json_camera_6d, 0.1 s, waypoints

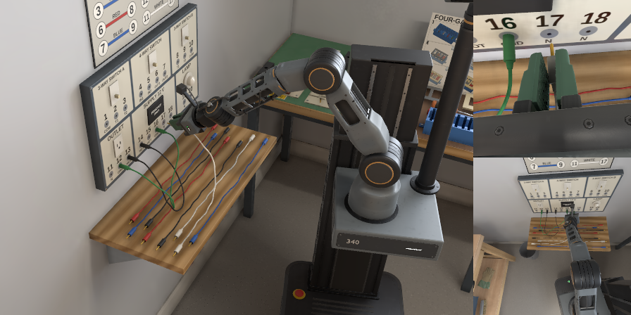R -185 -109 1818, -73 13 67, 42 -70 58, 11. Base. Camera 1213, 3 -79 -62
{"arm": {"position": [-0.185, -0.109, 1.818], "rotation": [-0.543, -0.705, -0.457, 0.415, -0.698, 0.583], "gripper": 0.011}, "base": [0.000, 0.000, 0.000]}

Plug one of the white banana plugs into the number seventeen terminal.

{"arm": {"position": [-0.197, -0.112, 1.823], "rotation": [-0.537, -0.714, -0.449, 0.425, -0.689, 0.587], "gripper": 0.000}, "base": [0.000, 0.000, -0.001]}
